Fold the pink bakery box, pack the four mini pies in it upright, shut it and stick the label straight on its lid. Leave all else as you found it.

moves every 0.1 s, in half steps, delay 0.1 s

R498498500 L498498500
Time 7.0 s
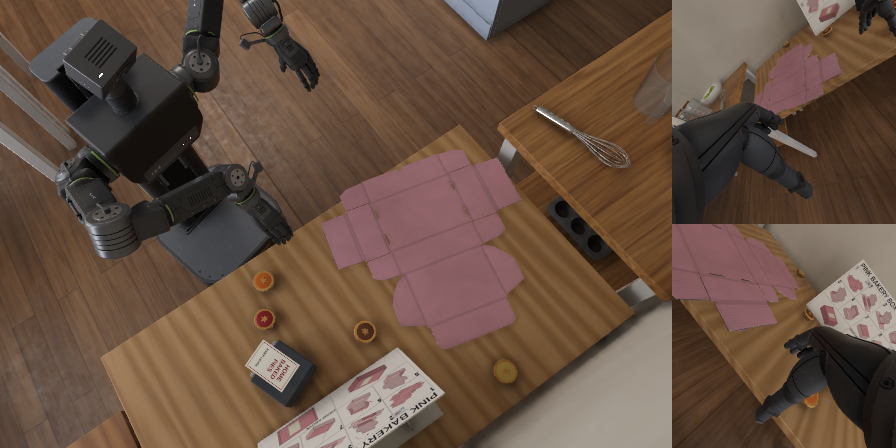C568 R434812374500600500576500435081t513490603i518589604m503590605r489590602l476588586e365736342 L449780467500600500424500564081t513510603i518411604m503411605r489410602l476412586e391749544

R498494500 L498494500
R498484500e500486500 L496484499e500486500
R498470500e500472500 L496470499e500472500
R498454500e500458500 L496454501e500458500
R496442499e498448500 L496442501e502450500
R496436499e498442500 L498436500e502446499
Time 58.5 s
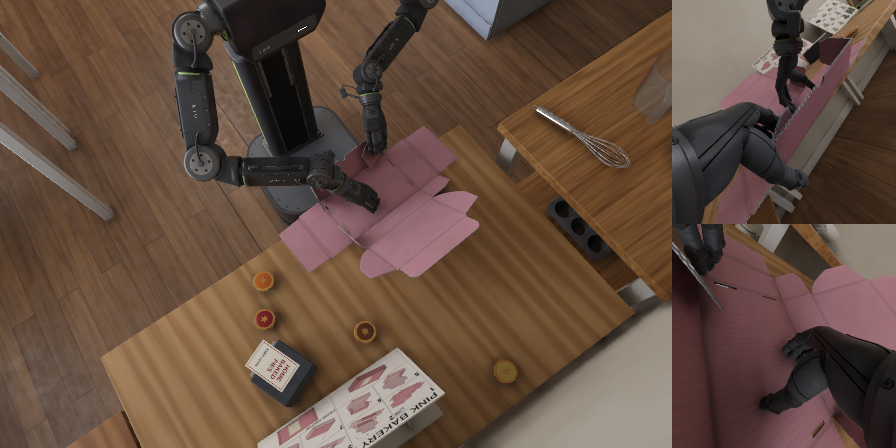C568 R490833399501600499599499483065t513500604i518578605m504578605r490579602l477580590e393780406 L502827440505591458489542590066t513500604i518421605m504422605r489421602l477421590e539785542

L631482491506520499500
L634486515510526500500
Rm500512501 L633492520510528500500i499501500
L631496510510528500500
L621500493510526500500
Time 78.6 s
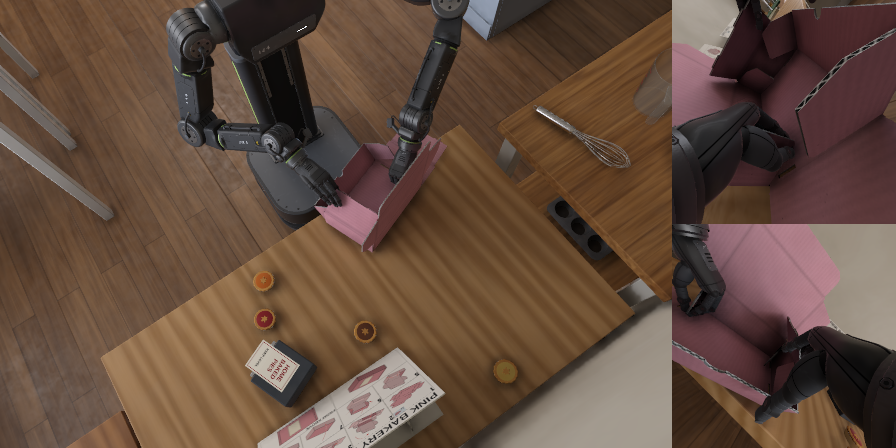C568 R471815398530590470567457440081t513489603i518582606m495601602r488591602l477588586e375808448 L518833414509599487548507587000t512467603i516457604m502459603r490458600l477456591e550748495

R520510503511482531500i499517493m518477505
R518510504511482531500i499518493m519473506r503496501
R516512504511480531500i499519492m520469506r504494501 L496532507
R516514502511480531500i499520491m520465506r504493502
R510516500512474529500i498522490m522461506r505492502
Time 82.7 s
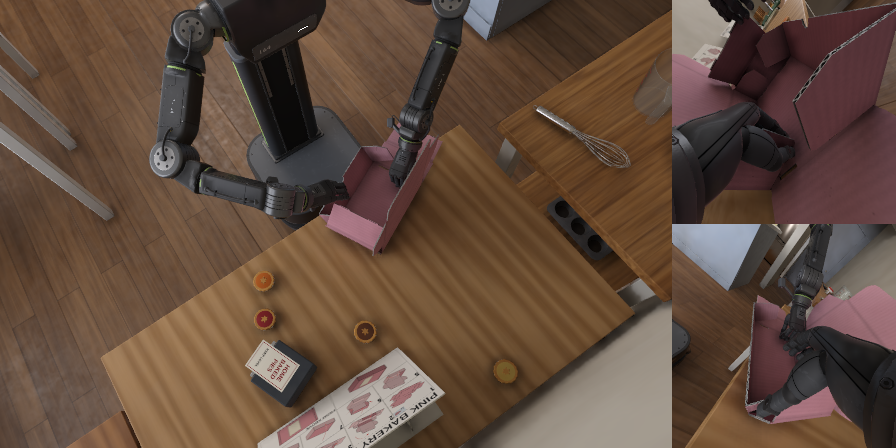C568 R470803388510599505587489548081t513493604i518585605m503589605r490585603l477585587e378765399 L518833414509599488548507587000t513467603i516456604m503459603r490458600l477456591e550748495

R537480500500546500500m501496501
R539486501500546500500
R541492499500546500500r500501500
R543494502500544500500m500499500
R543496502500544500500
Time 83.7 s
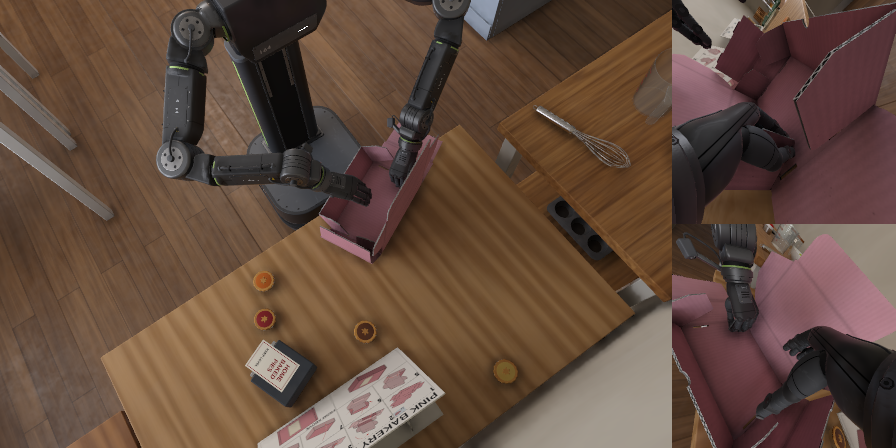C568 R485798388511599499599489493080t513493604i518585605m503586605r490586602l477585587e384765398 L518833414508599487549507587000t513467603i516456604m503459603r490458600l477456591e550748495

hold
R510534502500504500500
R519568506502506500500
R526594512502508500500 L496528507
R528600513500510500500 L496524507
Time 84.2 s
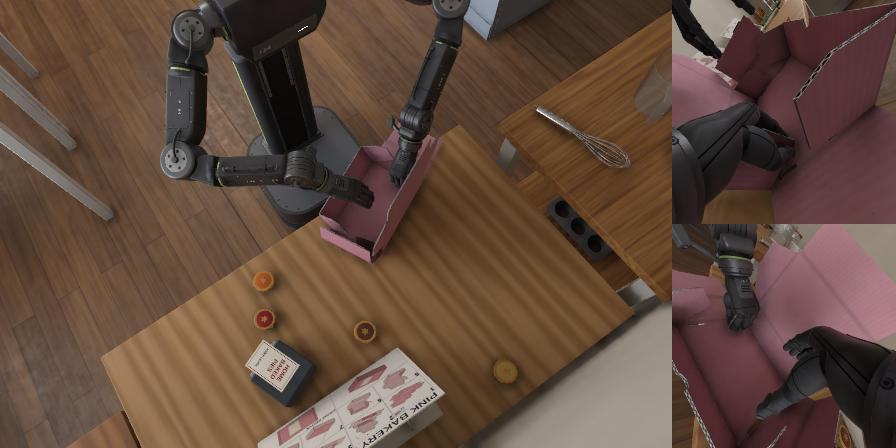C568 R487807389511599499599489490080t513493604i518585605m503586605r490586602l477585587e386769400 L518833414508599487549507587000t513467603i516456604m503459603r490458600l477456591e550748495

R528602513500510500500 L496520507
R526600512498510500500 L495516505
R516582510 L495510505
R504564509 L495508505
R496548507
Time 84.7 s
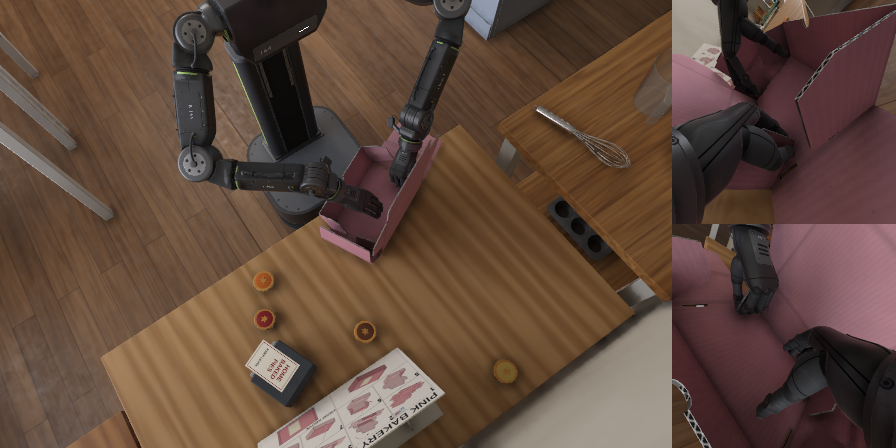C568 R492826391510599498598490485080t513493604i518585605m503586605r490586602l477585587e391779404 L518833414509599488549506587000t513466602i516455605m502459603r490458600l477456591e551748495

R490542506
R486528507
R481514510500502500500 L497508503
R477504519500506500500
R477500528500510500500
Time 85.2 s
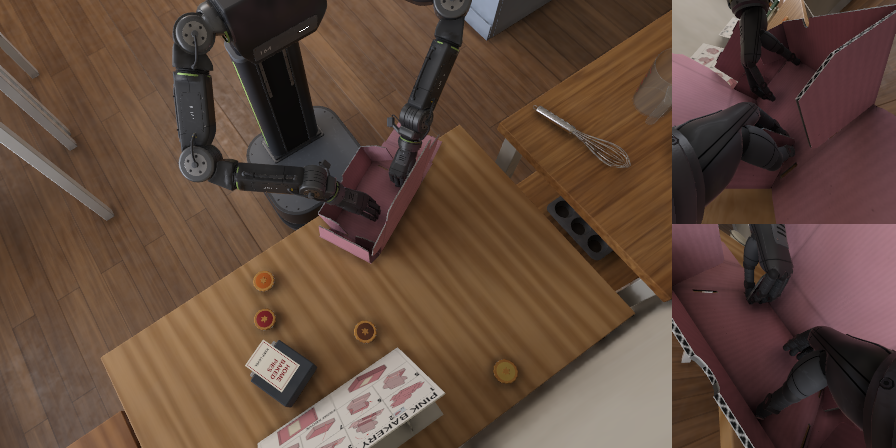C568 R489831393510599498598489483079t513494605i518585605m503586605r490586602l477585587e388781406 L518832415509599489549506587000t513465602i517455605m502459603r490458600l477456591e551748495

R480500534500514500500t500499500 Lt505467479i499523488m502508496r500501500
R483502539500514500500
R485502540500514500500 L501508502
R487502540500514500500t502497499 Lm499510494r500501500
R489502540502516500500
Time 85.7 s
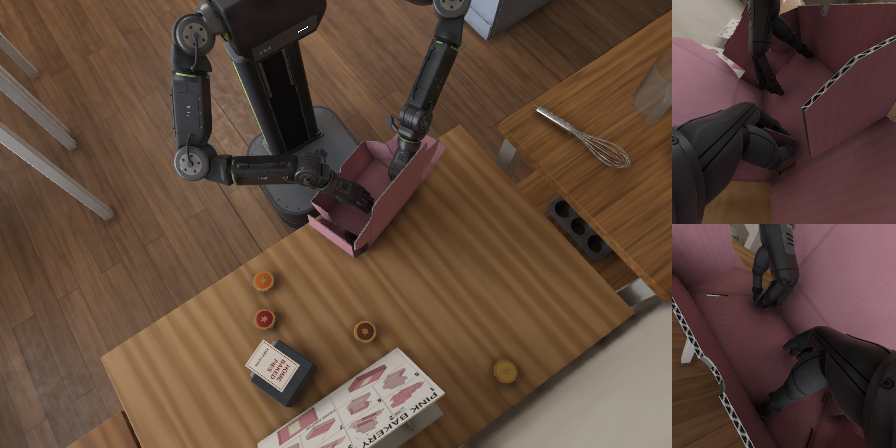C568 R486831401510599497596489474077t511496605i518585605m503586605r490586602l477585587e384785410 L518832415508599489549506587000t514466603i518456605m505457604r490459600l477456591e551747495

R488502542502516500500t503496499
R491502541500516500500 Li498520488m503509494r500503499
R493502539500514500500t504495499
R495502530500510500500t505494498
Rt506493498 Lt506466477i498518489r501505498
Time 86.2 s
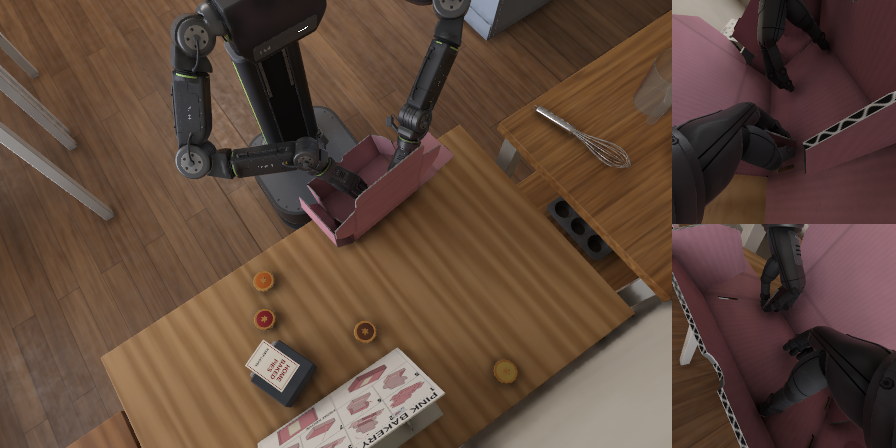C568 R484831408510599496593489464077t510496605i518585605m503586605r490586602l477585587e383790414 L517833415509599489550506587000t512467603i518458604m501457604r489457601l477456591e551747495

Rt506493498
hold
Rt505492498
Li498518490m503510494r501506497l500501500
Rt505492498
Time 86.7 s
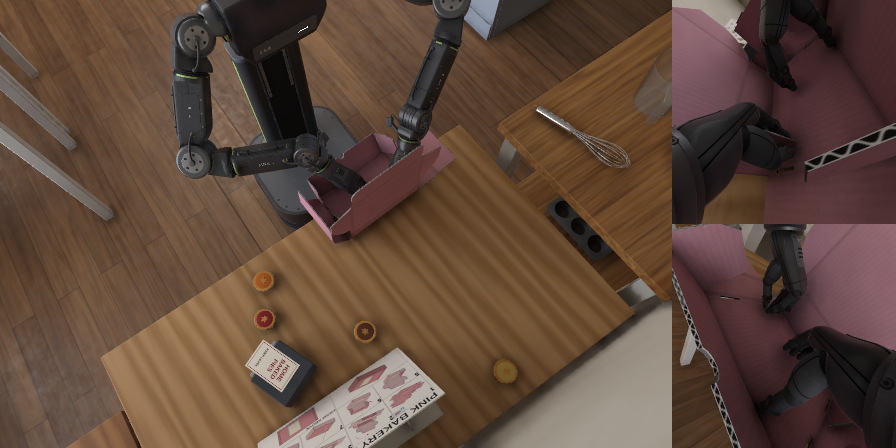C568 R484831409510599496592489463078t513495604i518585605m503586605r490586602l477585587e383790415 L517833415509599489550505587000t512466603i518457604m501457604r489457602l477456591e551747495

hold
R502480500t503488496i500504499m500504500r500504500l500503499
R504440499t503487496
R505402495500502498500t504488496 L506506499
R506382493499504498500t500499500 L507506497
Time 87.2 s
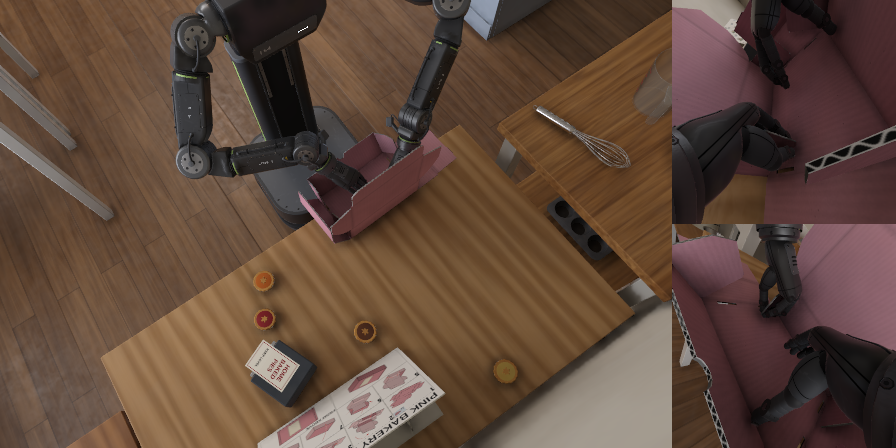C568 R485823409510599496592489463081t517483601i518589604m503589605r490590602l477587586e384788413 L517833415509599489550505587000t512466603i518457604m501457604r489457601l477456591e550747495

R492386490498510491500t497505502e498466471 L509506496
R469402485495518485500t495507503 L510506494
R440428476493526476500 L510506492
R415456468492530473500 L510506492
R400476463492530472500 Lt507466478m503511494r502506497l500501500
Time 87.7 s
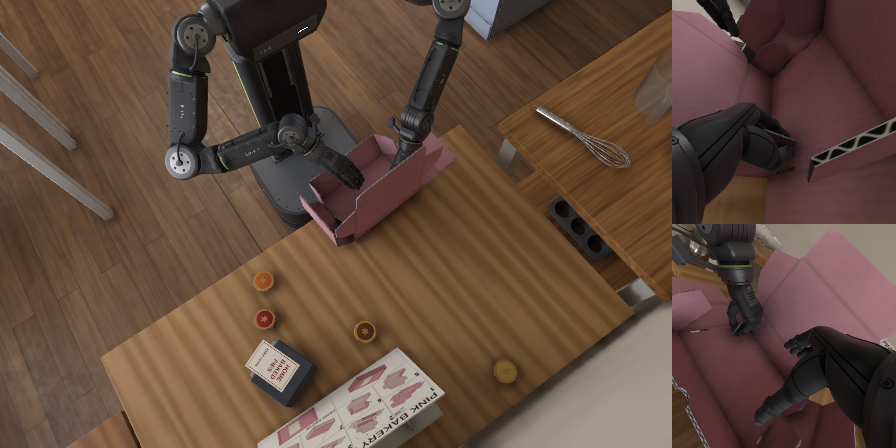C568 R477804405521597490584477451081t513489603i518589604m503589605r490590602l477587586e375783410 L519833414509599489549505587000t513466603i518457604m501457604r489458601l477457591e550746493

R394488459492530472500 L507508496
R395492457492532472500
R397496456492532472500 L504514499
R400502452492532472500 L504518501i498519490r500504498l500501500
R403508447492530472500e403444547 L504520501
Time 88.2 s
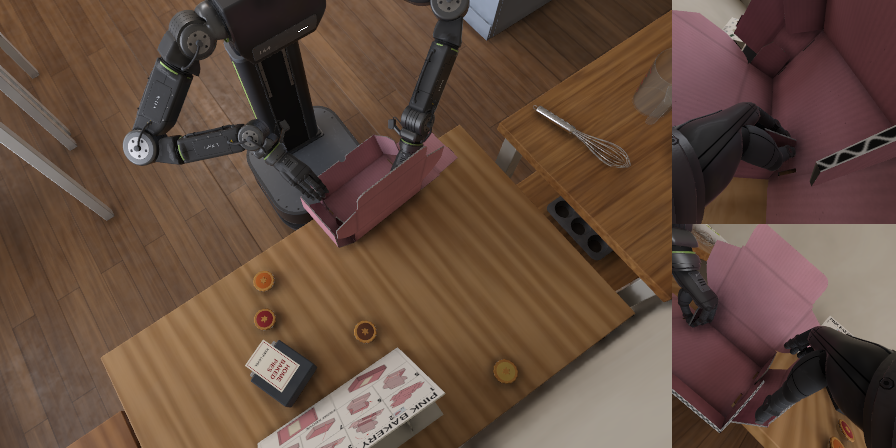C568 R455801395538590478564458436081t513489603i518589604m503589605r490590602l477587586e348776420 L519833413509599489549506587000t514466603i518457604m503458604r491459601l477458591e550746492

R414526455492530473500 L506524501t505466477i498520489m501508495r500502499
R429554471492530473500 L506528501
R455584500492532473500 L506530501
R484606525492532473500e508608617
R504596536495526478500e524608610
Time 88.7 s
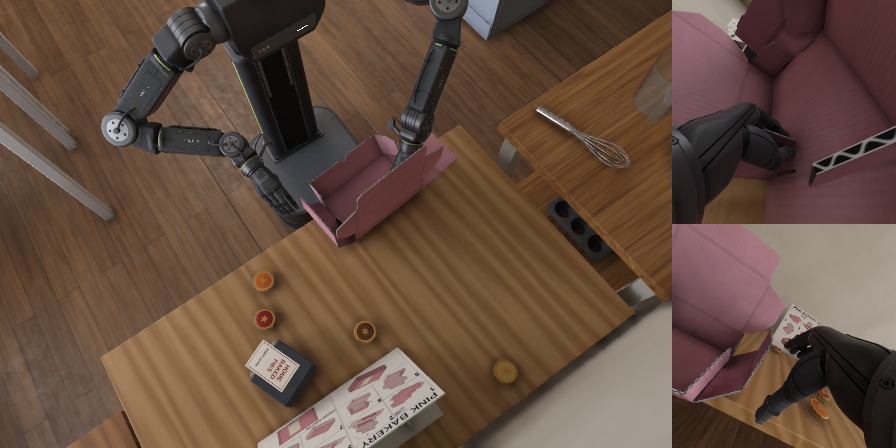C568 R442812391549579463538443427081t513489603i518589604m503589605r490590602l477587586e339780436 L519833413508599488549506587000t513467603i517458604m502458603r490459601l477458591e549746492

R510564527
hold
hold
hold
hold
